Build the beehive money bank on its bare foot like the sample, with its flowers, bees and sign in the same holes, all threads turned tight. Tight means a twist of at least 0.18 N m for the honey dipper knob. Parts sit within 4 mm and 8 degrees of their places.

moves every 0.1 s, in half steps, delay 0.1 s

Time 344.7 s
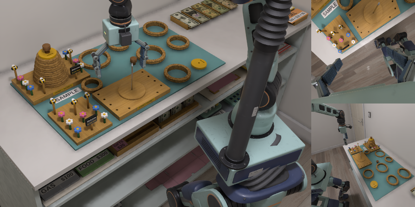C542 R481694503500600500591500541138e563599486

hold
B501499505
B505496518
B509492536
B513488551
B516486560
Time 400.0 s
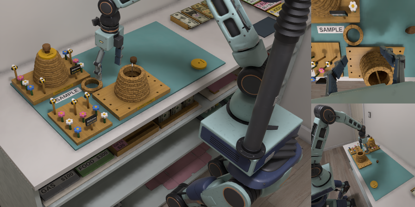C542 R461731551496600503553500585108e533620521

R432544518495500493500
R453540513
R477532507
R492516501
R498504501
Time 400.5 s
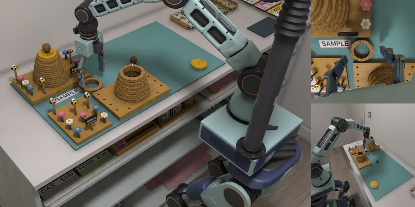C542 R448741554500600500553500584108e522634526

hold
R500500500500500500500
hold
hold
R500514496
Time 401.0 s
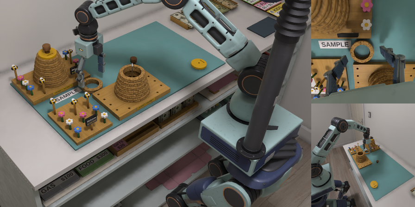C542 R448741554500600500553500585108e522634525

R499528492
R499536492
R499532498
R500520500
hold
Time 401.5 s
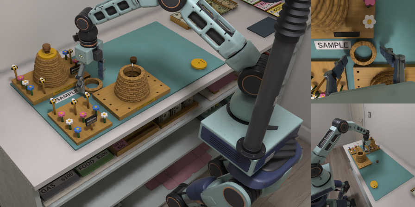C542 R448749553500600500553500584108e520637526

hold
R500500500500500500466
hold
hold
hold
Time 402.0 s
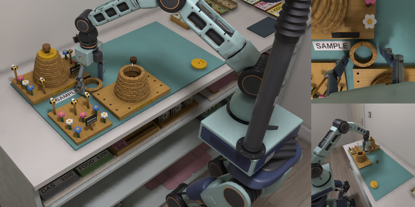C542 R448749553500600500553500584093e520637526

hold
hold
hold
hold
R500480500
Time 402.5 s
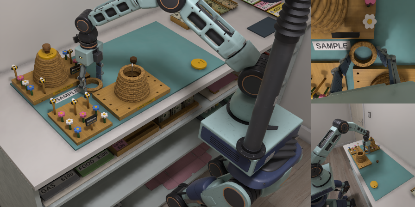C542 R448749553500600500553500584084e520637526

R500456500
R500428500
R502412499
R508404499
R518402497
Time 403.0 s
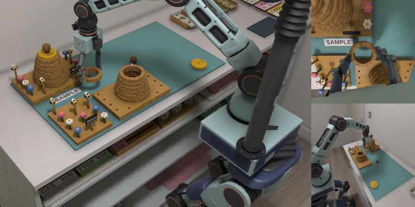C542 R449730553500600501553500585083e526628523

R539412490
R561424485
R577442483
R587454481
R591460479
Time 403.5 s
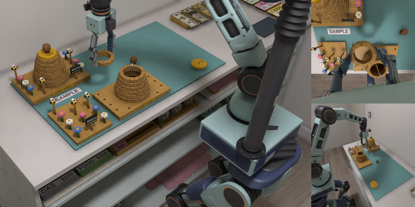C542 R465711549499600501553500585083e543611517

R593462478
R591468479
R585478481
R556504488
R522526495
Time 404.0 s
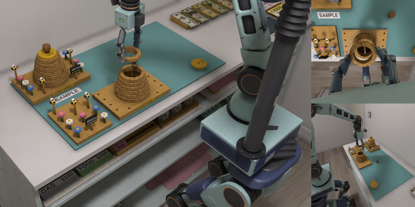C542 R488704544499600501553500585083e561601508

R504524500
hold
hold
R500500500
R500504500
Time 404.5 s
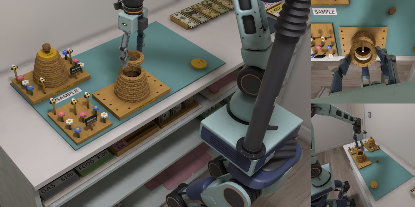C542 R488707544500600500553500585083e560601509

R500522500
R500542500
R500552500
R500550500
R500536500
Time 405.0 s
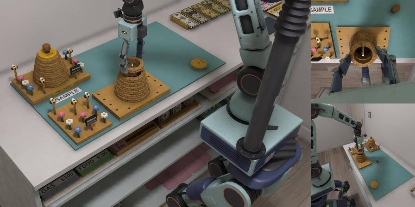C542 R488718544500600500553500585083e556603511

R500524500
R500510500
hold
hold
R500500500500500500512
hold
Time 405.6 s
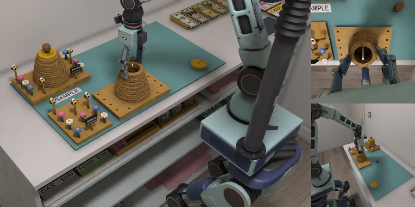C542 R488721544500600500553500585083e555604512

hold
hold
R500496500
R500480500
R500458500
